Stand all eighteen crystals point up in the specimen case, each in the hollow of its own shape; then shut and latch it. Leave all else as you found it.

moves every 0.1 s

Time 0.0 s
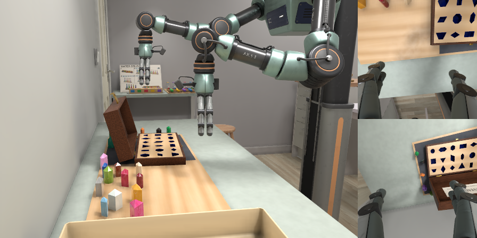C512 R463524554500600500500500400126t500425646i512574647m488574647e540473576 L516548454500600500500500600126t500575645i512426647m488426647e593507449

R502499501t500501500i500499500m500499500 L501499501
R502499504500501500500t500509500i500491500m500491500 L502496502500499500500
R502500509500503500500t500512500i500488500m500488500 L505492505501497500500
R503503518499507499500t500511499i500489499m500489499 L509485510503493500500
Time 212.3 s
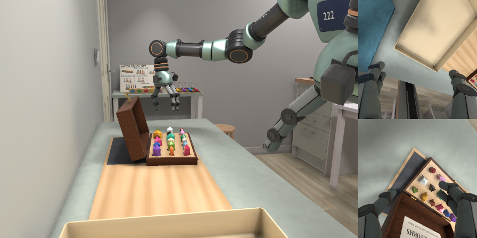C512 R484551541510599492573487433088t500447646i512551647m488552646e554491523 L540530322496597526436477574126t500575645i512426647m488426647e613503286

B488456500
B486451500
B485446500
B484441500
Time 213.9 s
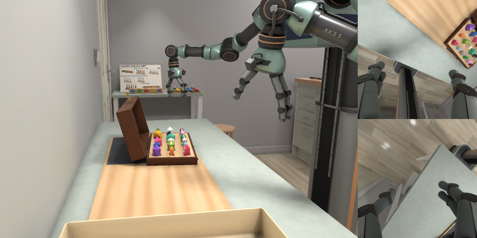C512 R494551655510599491573487433088t500447646i512551647m488552646e564491632 L550530436496597525436478574126t500575645i512426647m488426647e623503396

B486449500
B488456500
B489461500
B491467500
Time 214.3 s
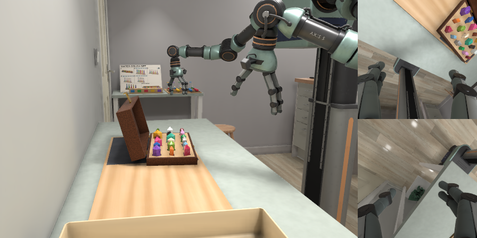C512 R496551674510599491573487433088t500447646i512551647m488552646e566491653 L552530455496597525436478574126t500575645i512426647m488426647e625503417

B493474500
B495481500
B497488500
hold
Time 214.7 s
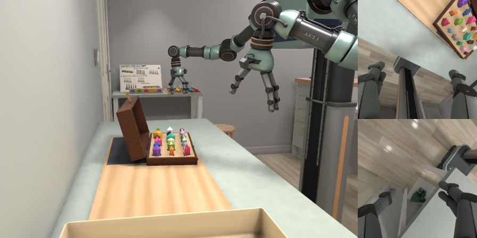C512 R497552681510599491573487433088t500447646i512551647m488552646e567491662 L553530462496597525436478574126t500575645i512426647m488426647e626503426

hold
hold
hold
hold
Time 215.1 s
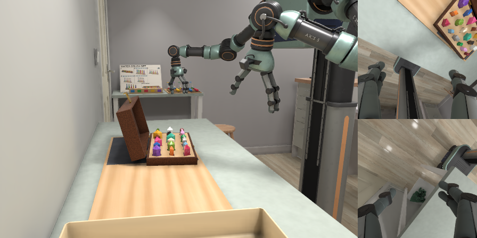C512 R497551680510599492573487433088t500447646i512551647m488552646e567491662 L552530461496597526436478574126t500575645i512426647m488426647e626503426

hold
R500499496499502500500
R498498488498505500500
R495497478497509501500
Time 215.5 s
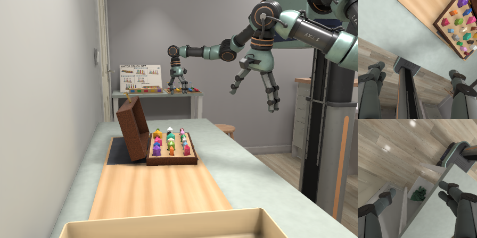C512 R496551677510599489569485429088t500447646i512551647m488552646e567491661 L552530462496597525436478574126t500575645i512426647m488426647e626503426

R492497470496513501500
R490497464495516500500
R489496460493518499500
R489496459493519499500
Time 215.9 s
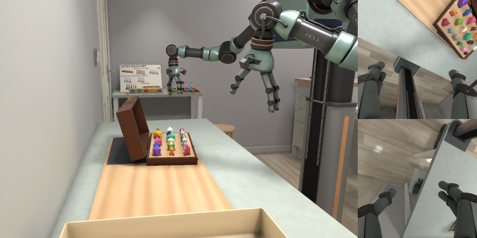C512 R492550664506598481554480418088t500447646i512551647m488552646e566494659 L552530462496597526436478574126t500575645i512426647m488426647e626503426

R489496458493519499500
R489497459493518498500
R489497459492518498500
R489497460492518497500
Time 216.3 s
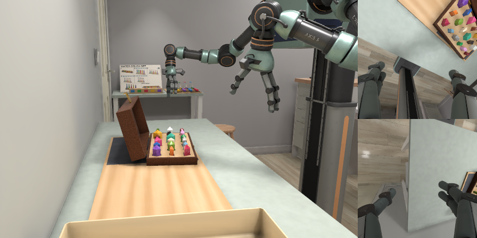C512 R486549644502595468526469409088t500447646i512551647m488552646e564499654 L552530462496597526436478574126t500575645i512426647m488426647e626503426

R489496459492518497500
R488496459492517496500
R489497460492517496500
R489497459491517495500
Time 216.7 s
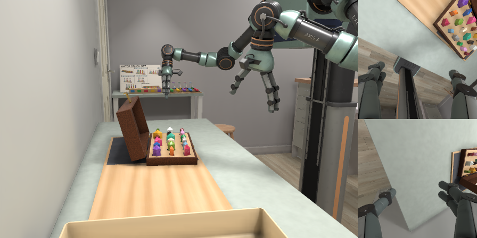C512 R481548628498591459503459409088t500447646i512551647m488552646e561503647 L552530462496597526436478574126t500575645i512426647m488426647e626503426

R489497460491517495500
R489497459491517494500
R489497460491516494500
R489496460491516493500
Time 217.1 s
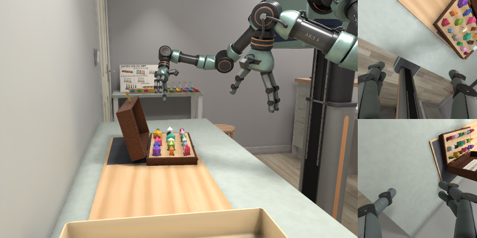C512 R475547609494584447474447419088t500447646i512551647m488552646e558506638 L552530462496597526436478574126t500575645i512426647m488426647e626503426

R489497460491516493500
R489497460491515493500
R488497459490515492500
R488497459490515492500
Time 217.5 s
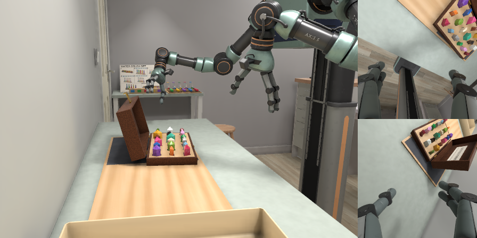C512 R470546593491578439454442433088t500447646i512551647m488552646e555509629 L552530462496597526436478574126t500575645i512426647m488426647e626503426

R489497460490514491500
R489497461490514491500
R489497460490514491500
R490497460490513490500
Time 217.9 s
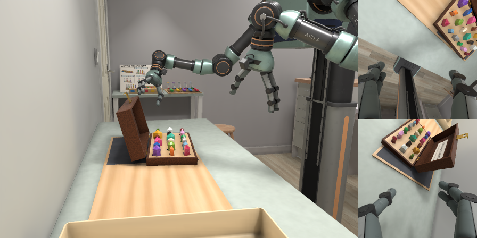C512 R465545576487570430434442453088t500447646i512551647m488552646e552510619 L552530462496597526436478574126t500575645i512426647m488426647e626503426

R489496459489513490500
R488497460489512489500
R489497461490512489500
R490497463490511490500
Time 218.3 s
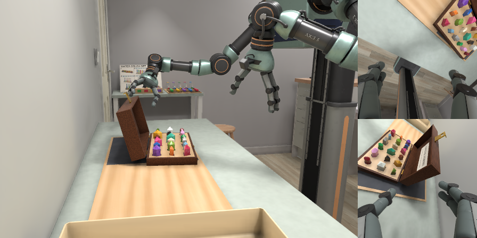C512 R459544556484560422416450478088t500447646i512551647m488552646e548509608 L552530462496597526436478574126t500575645i512426647m488426647e626503426

R491498467491509491500
R494498477493507493500
R496498486496504496500
R499499495498502498500
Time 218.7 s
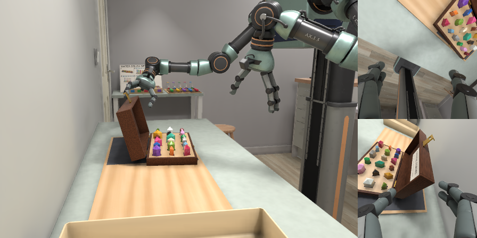C512 R456543546483555418411456490088t500447646i512551647m488552646e545507602 L552530462496597526436478574126t500575645i512426647m488426647e626503426

hold
hold
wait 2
R501501497 Lt500496500i500504500m500504500
R500504492 Lt500495500i500505500m500505500
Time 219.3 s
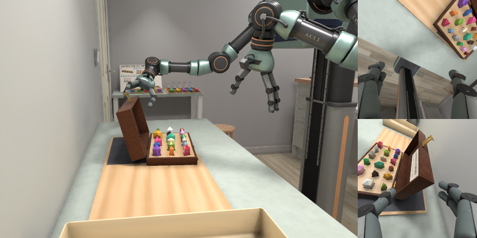C512 R456543546482554418411456490088t500447646i512551647m488552646e545507602 L553530462496597526436478574126t500575645i512426647m488426647e626503426

R499507485 Lt500495500i500505500m500505500
R498510481 Lt500496500i500504500m500504500
R499510482500500501500 Lt500496500i500505500m500505500
R501507487 Li500504500m500504500
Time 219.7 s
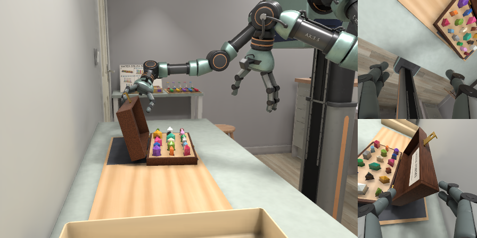C512 R455547539482554418411456490088t500447646i512551647m488552646e543504597 L552530462496597526436478574118t500568646i512433647m488433647e626503426

R506502493500498503500 Lt500497500i500504500m500504500
R512496498499496505500 Lt500497500i500504500m500504500
R518493500498493509500 Lt500497500i500504500m500504500
R522491499498490512500 Lt500497500i500504500m500504500
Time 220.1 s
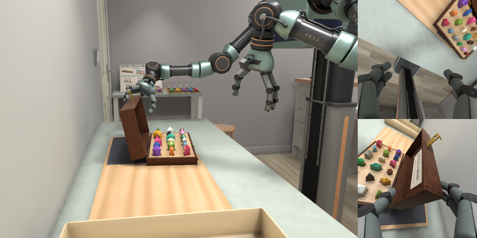C512 R458548536483552416415449486088t500447646i512553647m488552646e547508597 L552530462496597526436478574107t500564646i512439647m488439647e626503426

R523491498499487513500 Lt500497500i500504500m500504500
R523492497499485512500 Lt500497500i500504500m500504500
R523493496500484512500i500499499 Lt500497500i500504500m500504500
R523494497500483511500 Lt500497500i500504500m500504500
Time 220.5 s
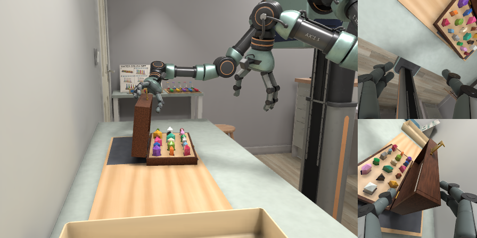C512 R468544535491549413430435470088t500447646i512552647m488552646e552512598 L553530462496597526436478574099t500560646i512444647m488444647e626503426

R525495497500483509500 Lt500497500i500504500m500504500
R528497498499483507500 Lt500497500i500504500m500504500
R529498499497483502500 Lt500496500i500504500m500504500
R527499500496484498500i500500501 Lt500496500i500504500m500504500
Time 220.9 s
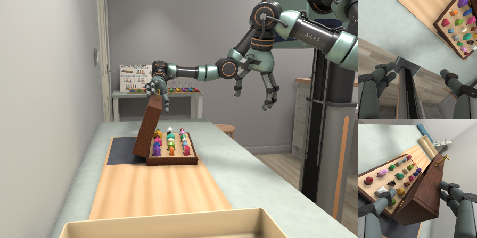C512 R478543534505548412445428457088t500447646i512552646m488552646e553514597 L552530462496597526436478574092t500557646i512448647m488448647e626503426

R523504500497486497500 Lt500496500i500505500m500504500
R519509499498488497500 Lt500496500i500505500m500505500
R519516499500488499500 Li500505500m500505500
R520520500502489503500 Lt500496500i500505500m500505500
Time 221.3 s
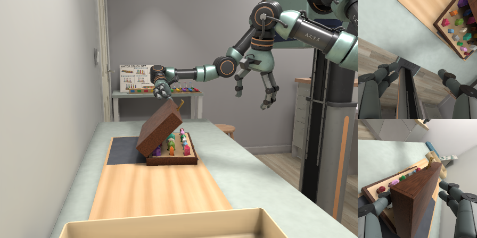C512 R487546533525544414451428450088t500447646i512552647m488552646e551512596 L552530462496597526436478574082t500552646i512453647m488453647e626503426

R520520502502491509500t500501500 Lt500496500i500505500m500505500
R519520504502494514500 Lt500496500i500505500m500505500
R516518504501497516500 Lt500496500i500505500m500505500
R513515504500499516500 Lt500496500i500505500m500505500
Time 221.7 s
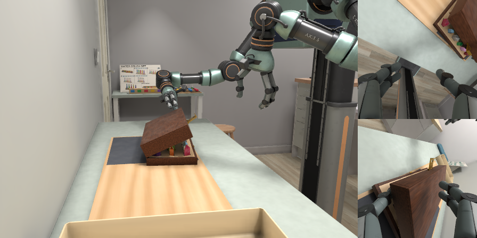C512 R496557534526551418471423443089t500446646i512552647m488552646e559517596 L552530462496597526436478574070t500547646i512460647m488459647e626503426

R510512503500499514500 Lt500496500i500505500m500505500
R508510503500500511500t500502500 Lt500496500i500505500m500505500
R506508502499500509500 Lt500496500i500505500m500505500
R505506502499500507500 Lt500495500i500505500m500505500
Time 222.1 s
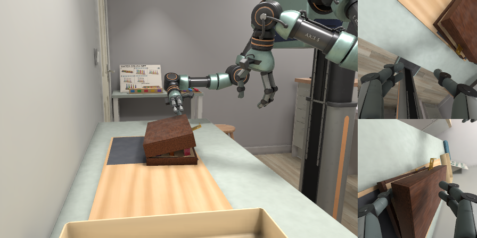C512 R499562535517554418485419443089t500446645i512552647m488552646e567522597 L553530462496597526436478574060t500542646i512465647m488465647e626503426

R504505503500500506500 Lt500495500i500505500m500505500
R503504504500500504500 Lt500495500i500505500m500505500
R502503506500500503500 Lt500495500i500505500m500505500
R501503507t500502500 Lt500495500i500505500m500505500
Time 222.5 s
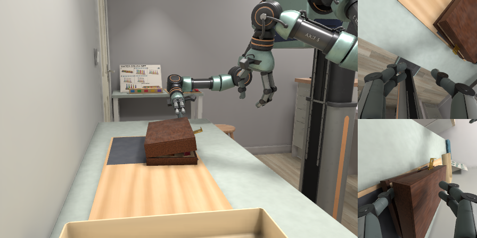C512 R500564536513555418491418444087t500448646i512552647m488552646e570523598 L553530462496597526436478574049t500536646i512471647m488470647e626503426

R501504508 Lt500495500i500505500m500506500
R500504509 Lt500494500i500505500m500506500
R500503509t500496500 Lt500494500i500506500m500506500
R500500508t500494500 Lt500494500i500505500m500506500
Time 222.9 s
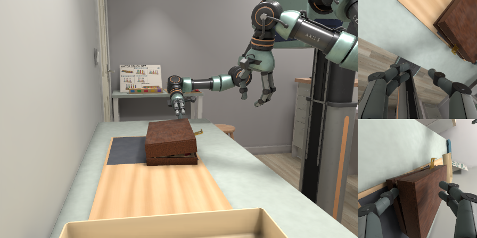C512 R500566539513555418491418443084t500450646i512552647m488552646e570523600 L553530462496597526436477574036t500530646i512477647m488477647e626503426

R501494504t500496500 L498502504501501501500t500494500i500506500m500506500
R501487502 L495505508502503502500t500494500i500506500m500506500
R501478500500498502500 L489511516504506503500t500494500i500506500m500506500
R500471500501496504500 L482516524506508505500t500494500i500506500m500506500
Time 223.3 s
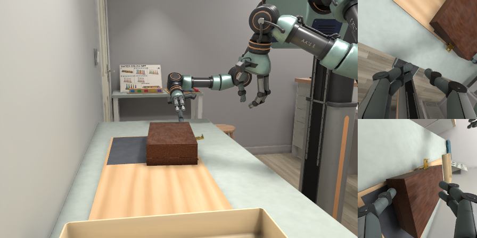C512 R500561540513556418492418443088t500447646i512552647m488552646e571524601 L550533465494595529440473576021t500522646i512484647m488484647e623510433

R498473499502493508500 L476521531508510507500t500494500i500506500m500506500
R496478498502490511500 L472524536509512509500t500494500i500506500m500506500
R497485497502487513500 L470525539509513509500t500494500i500506500m500506500
R497490496502487513500 L470523540508513508500t500494500i500506500m500506500
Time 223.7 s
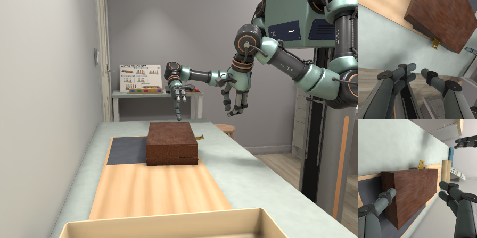C512 R499552539516560422513420441088t500447646i512552647m488552646e568522598 L538543480490590543457457580007t500515646i512490647m488491647e615524457

R497494496502487513500 L470520541506513507500t500494500i500506500m500505500
R497496495502486513500 L471518542505512506500t500494500
R497497494502485513500 L474516540504512504500t500494499
R497498493502485512500 L478515534502511502500t500496498i500504498m500504498
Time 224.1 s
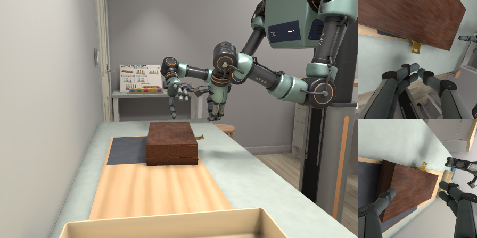C512 R497550537519565427536426443088t500447646i512552647m488552646e564520594 L527550495492586551474449582000t500509646i512496647m488495647e604527480

R497499493502486511500 L486518523501507500500t500491495i500507496m500508496
R498499492502485512500 L492523515500504500500t500483491i500513493m500514493
R498500491501485512500 L497521507500502500500t500487493i500510495m500510495
R498499490501485511500 L500515503t500494498i500505498m500504498
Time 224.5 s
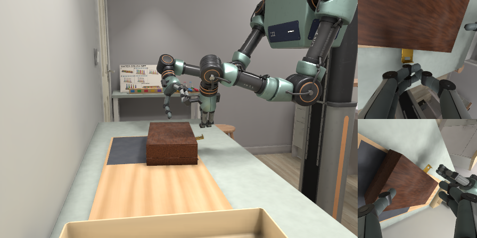C512 R495550534523571434562437454088t500447646i512552647m488552646e560517589 L521560505497585553483447583000t500504644i512499645m488499645e599526488

R498500490501484511500 Lt500501500i500500501m500499500
R497501490501484510500 L501502500t500501500
R497502489501484510500
R497501488501484510500 Li500501499
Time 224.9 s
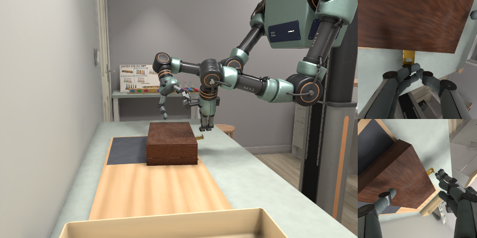C512 R494551529527576441580448470088t500447646i512552647m488552646e556513583 L521562505497585553482447583000t500506644i512497647m488497646e600527488

R498501487500484509500 Lt500498500m500501500
R498501488500484509500
R498502487500483509500
R497501488499484508500 Lm500502499
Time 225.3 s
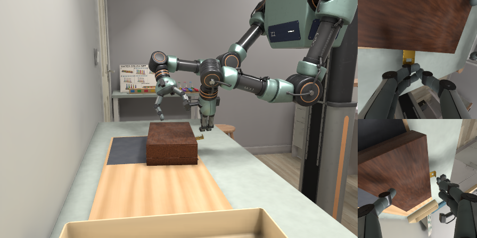C512 R493552525530579447590458489088t500447646i512552647m488552646e551507578 L521562505497585553482447583000t500506645i512497646m488497646e600527488

R498501489499486506500 Lt500499499
R499500493500490504500
R501499496500495502500
hold
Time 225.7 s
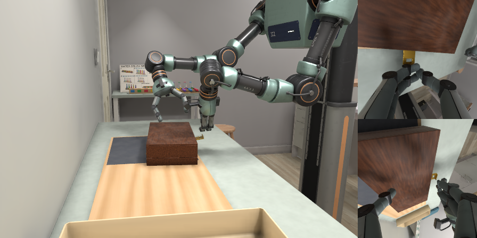C512 R492553520533581452594465506088t500447646i512552647m488552646e548502575 L521562505497585553482447583000t500506644i512497646m488497646e600527488

R501499501
R501499501
R501500501
R501504501 L501503500
R501508501500501501500 L501508501
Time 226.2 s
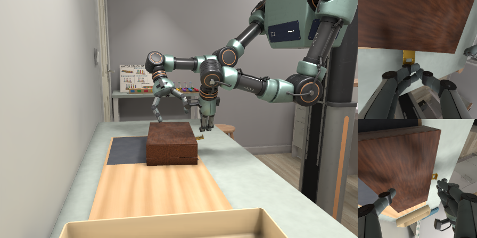C512 R492554521533581452594465506088t500447646i512552647m488552646e548502575 L521563505497585553482447583000t500506644i512497646m488497646e600527488

R501510501 L503513501
R501510501 L504517502
R501508501 L505519501
R501506501 L505521501
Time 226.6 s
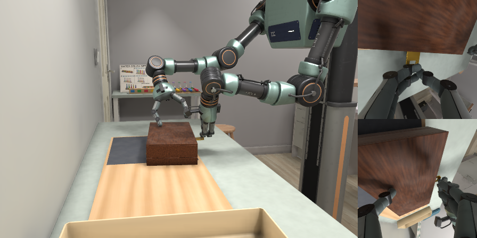C512 R491558521532581451594467505088t500447646i512552647m488552646e548503575 L522569505497585553483447583000t500507645i512500644m488497646e602527488

R502506501 L501522500
R502507501 L497522500
R502507501 L494518500
Rt500497500 L494513500
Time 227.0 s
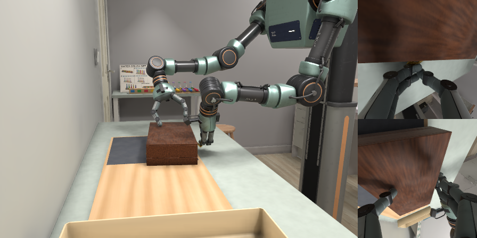C512 R491558521530582451595468505085t500450645i512552647m488552646e548503576 L520577505496585553483447583000t500507645i512501644m488498646e601527487

Rt500496500 L495509500i500497502
Rt500495500 L496507500t500498499
L495505500i500496502
Rt500494500 L494505500t500499499
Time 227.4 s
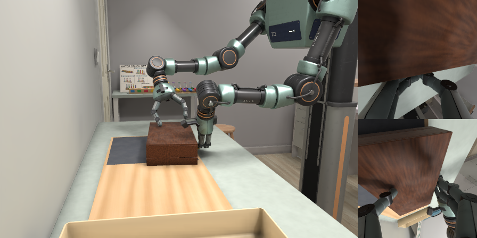C512 R491559521530582451595469505085t500450645i512552647m488552646e548503576 L518579505497585553483447583000t500507645i512501644m488498646e598526487

Rt500494500 L495504500499500500500
Rt500493500
Li500495502
Rt500492500 L499501501500500500500
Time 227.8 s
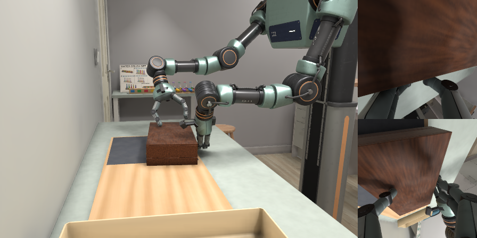C512 R491558521530582451595469506086t500449645i512552647m488552646e548503576 L518579505497585553483447583000t500508644i512501644m488498646e598526487

L502500501
Rt500492500 L505498501
R503502501t500491500 L506494500t500499500i500496502
R504497501t500490500 L504490500
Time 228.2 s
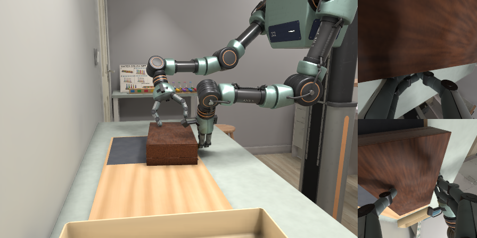C512 R491558521530582451595468506086t500449646i512552647m488552646e548503575 L519578505497585553483447583000t500507644i512498645m488498646e599526487

R503492501 L502485500
R502489501 L501484501
R502490500t500502500 L502489501
Rt500505500 L502495501i500501500
